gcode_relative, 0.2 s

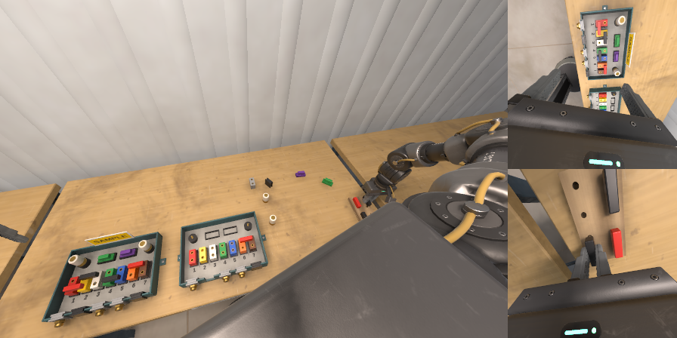R 251 -705 45, 0 0 -100, 41 91 0, 13. L 430 370 373, 0 0 -100, 84 -54 0, 110. Base. Head -28 49. Camera 120 -38 757, 58 -31 -75, -48 -88 0

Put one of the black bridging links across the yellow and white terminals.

T1 G91 G1 X1.8 Y8.7 Z34.0 A0.0 B0.1 C1.0 S0.0
